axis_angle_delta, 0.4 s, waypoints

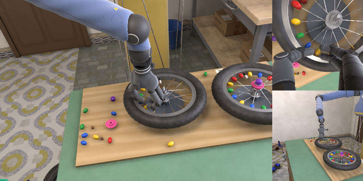R 680 -195 90, -5 2 -100, 70 71 -2, 16, tips 0 -23 159, 15 13 158, -15 18 160. Camera 1360 -313 789, -74 9 -67, 22 97 -11

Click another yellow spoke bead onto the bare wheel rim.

position: 0.0 0.2 0.1; rotation: 0.34 -0.31 -0.89 5.6; gripper: 1.6; thumb: 0.0 0.3 -0.1; index: 0.0 0.5 0.1; middle: 0.0 0.0 0.0
